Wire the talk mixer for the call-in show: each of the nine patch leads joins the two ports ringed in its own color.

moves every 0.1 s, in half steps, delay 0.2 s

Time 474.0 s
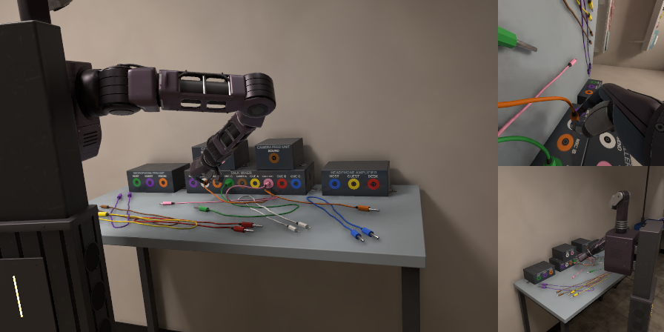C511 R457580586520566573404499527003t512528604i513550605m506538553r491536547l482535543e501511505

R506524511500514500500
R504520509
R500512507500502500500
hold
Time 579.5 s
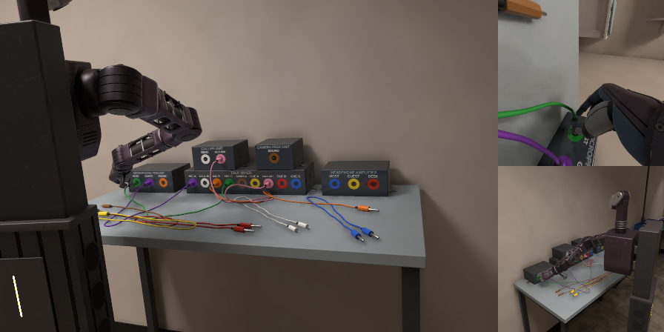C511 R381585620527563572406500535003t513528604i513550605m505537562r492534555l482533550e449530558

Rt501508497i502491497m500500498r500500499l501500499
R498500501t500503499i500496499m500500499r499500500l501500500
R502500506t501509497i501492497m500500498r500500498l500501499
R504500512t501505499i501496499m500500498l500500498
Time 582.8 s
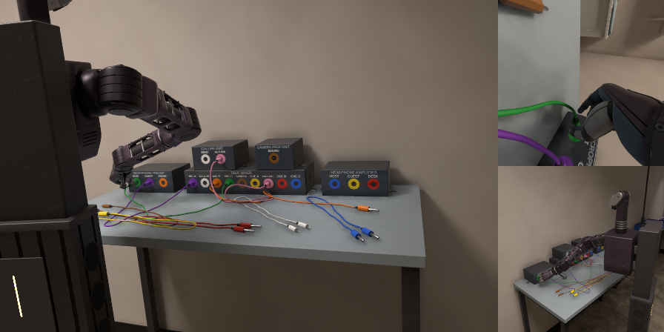C511 R381586621527563573406500535014t512521604i512558605m505537562r492534555l482533550e448530558

hold
Ri500496500
Rt500504500i500496500
Rt500504500i500496500
Rt500505500i500496500
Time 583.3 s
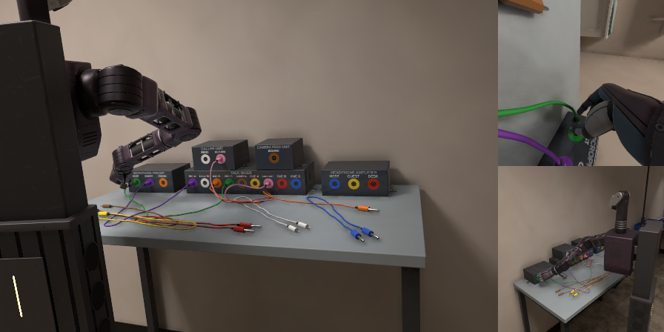C511 R381586621528563573406500535007t512526605i513554605m505537562r492534555l482533550e448530558

Rt500499500i501495500
Rt500503499i500498499
Rt501508497i501494498m500500499r500500499l500500499
Rm500500497r500500498l500500498
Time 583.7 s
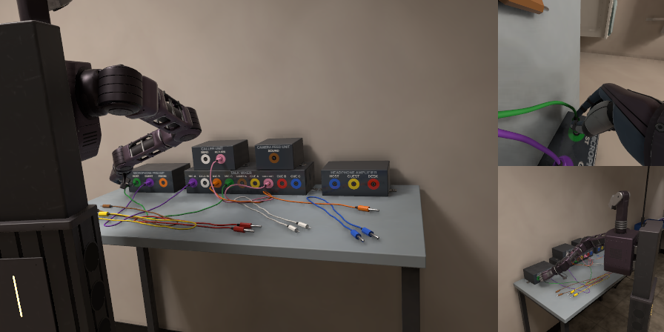C511 R381586620528563573406500535003t513527605i513549605m505537562r492534555l482533550e448530558

R500498503
R502498506t500506498i501496498m500500497r500500498l501500498
R505498514t500507498i501495498m500500497r500500498l501500498
R510498520t500508498i501494498r500500498
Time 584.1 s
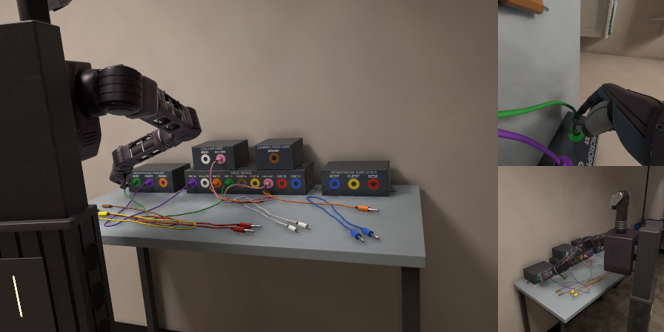C511 R381586621527563573406500535000t514531603i514547604m506537559r492534553l482533548e448530558

R512498526t499509497i501493498m500500497r500500498l500500498
R517500532t498510496i501492497r500500498l500500498
R519502536t499512496i501491497m500500498r500500498
R523502538t498513495i501490496l500501499
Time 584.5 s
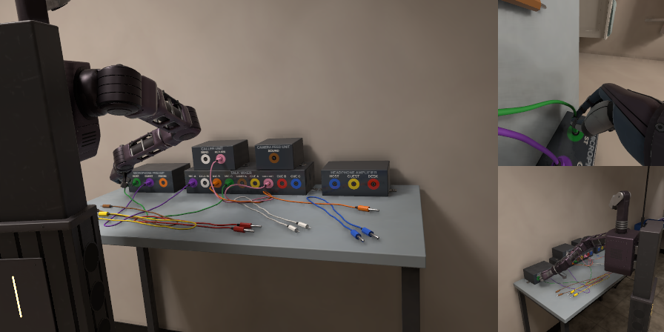C511 R381585621526563573406500534000t516531604i515546604m506537556r492534551l482533546e448529558

R523504538t498515495i501490496r499501499
Ri502488495r499501499l500501499
Rt499516494i502487494m500500499
Rt498517493i501486493r500501499l500501499
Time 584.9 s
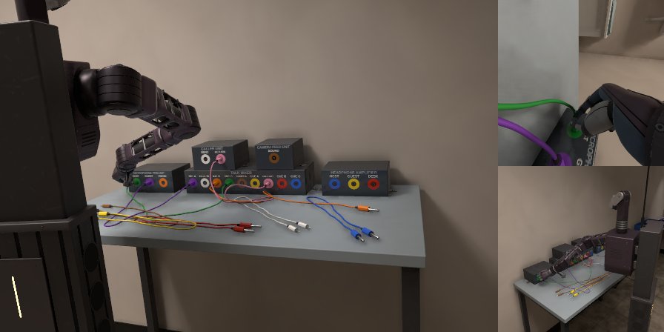C511 R383585624526563573406500534000t516532603i515546604m506537555r492535549l482534545e448529559

Rt498518493i500485493m500501499r500501499l500501499
hold
hold
hold
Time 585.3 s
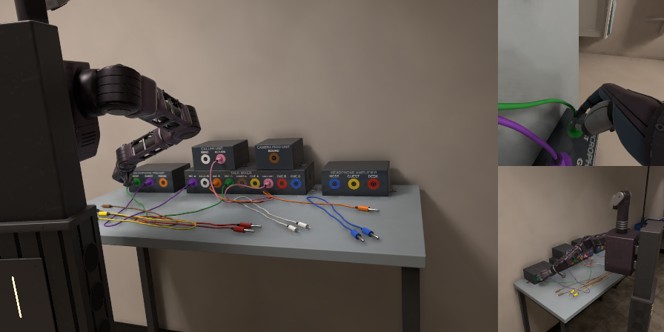C511 R383585624526563573406500534000t518532603i517546604m506538554r491536548l482535544e448529559

hold
R509508518t496517493m500500499r500501499l500500499
R508508514t495511495i495489495m500499501r500500501l500499501
R504508509t494498499i494500499m500499505r500499504l501498503
R502506506t494489501i494509501m500500507r500498507l501498506
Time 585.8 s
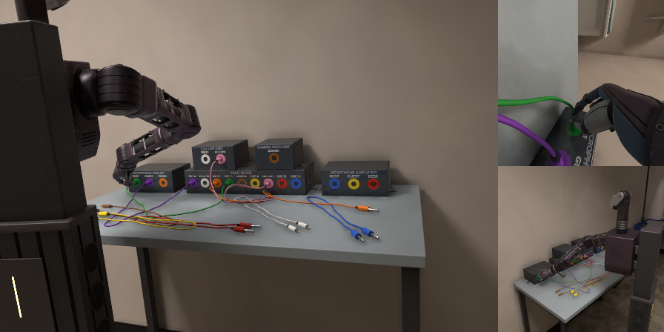C511 R383585624527563573406500535000t518533603i519547604m506538553r492536548l481535543e448529559

R500502503t497488501i497512501m500500505r500499503
R498502497t497488502i497513502m500500505r500500502
R493502490i498506501r500500502l500500502
R492498489t499499500i499501500m500500502
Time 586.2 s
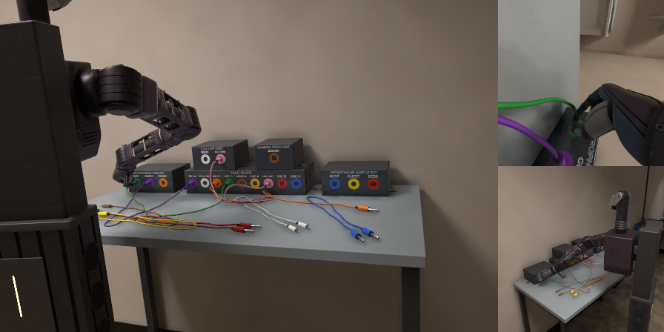C511 R383586624528563573406500535013t513522604i513558605m506537561r492534553l482533549e448530558

R494498492t500501500i500498500
hold
hold
hold
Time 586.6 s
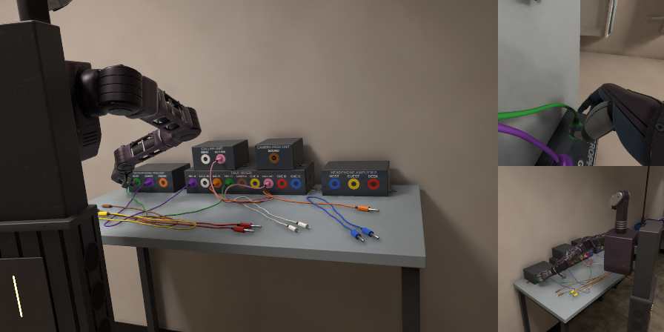C511 R382586623528563573406500535014t512520605i512558606m506537562r492534555l482533550e448530558

hold
R497492492i500501500
R494482482
R498472467
R507470450e530478497
R528476434500496500500e552482486
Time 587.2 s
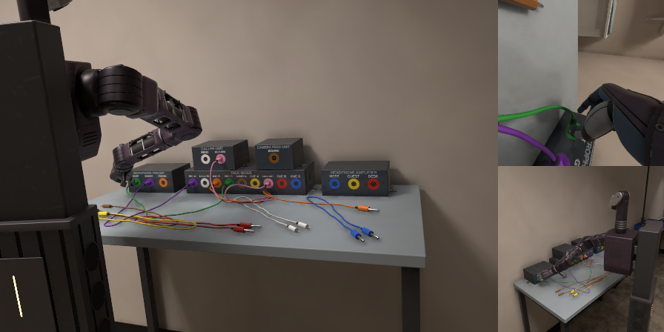C511 R382583619527563573406500535015t512520605i512559606m506537563r492534555l482533550e450529558

R547486422499492498500
R562494413499488498500
R567498410500486500500
R570500410500484500500
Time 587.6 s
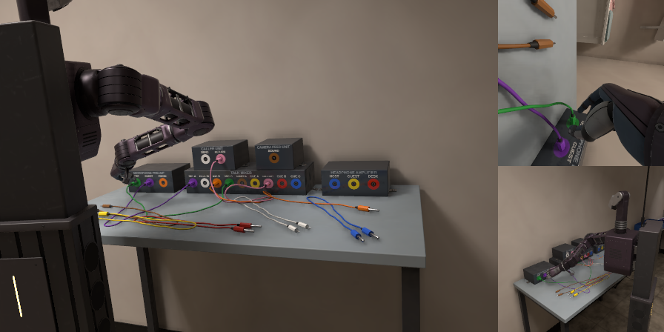C511 R390579604524563574405501530015t512520605i512559606m506537563r492534555l482533550e463526553

R570500410500482500500e590484430
R570500410499482498500
R569500408499480498500
R570500407499476498500
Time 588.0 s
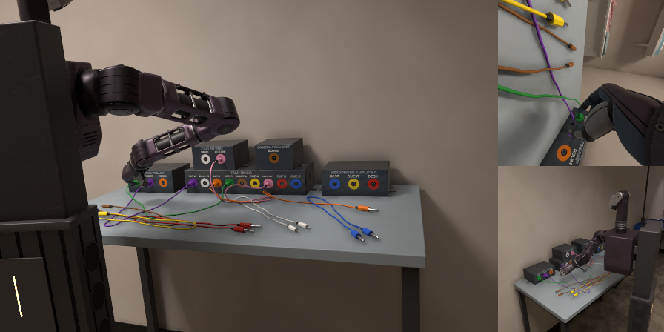C511 R404579586515563576402500519015t512520605i512559606m506537563r492534555l482533550e481524539

R571500409500472500500
R573502410498468501500
R571502409497466500500
R571502409499464498500
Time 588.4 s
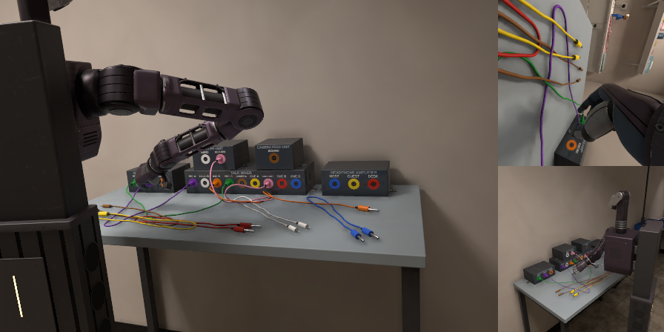C511 R419579568500563578400500500015t512520605i512559606m506537563r492534555l482533550e497518515

R569500413499464498500
R566502418497466500500
R559502428497468500500
R558502434499466498500e499466428
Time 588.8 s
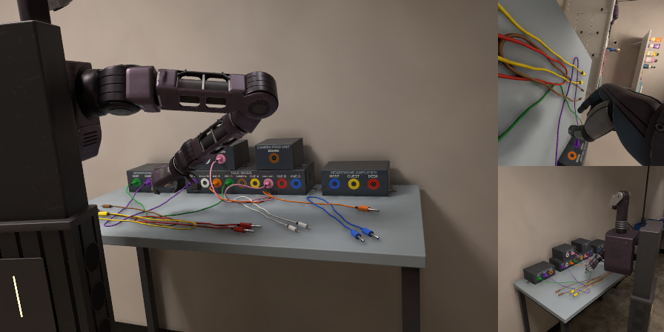C511 R434579548480564574404500474015t512520605i512559606m506537563r492534555l482533550e503510490

R558502434499462498500
R558502431499460498500
R560502430497460500500
R558500431497460500500
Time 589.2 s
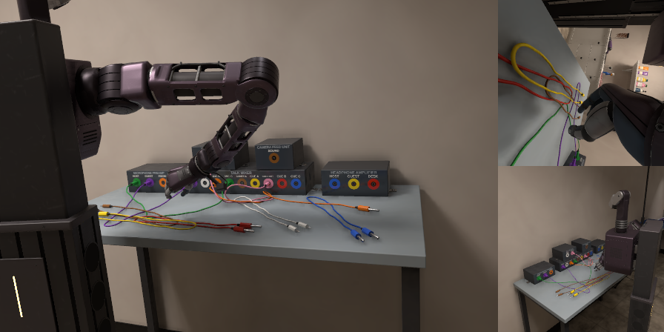C511 R445579534462564567414501450015t512520605i512559606m506537563r492534555l482533550e502504476

R560500433498460497500
R558502434498460497500
R556502435499460498500
R553502440499460498500
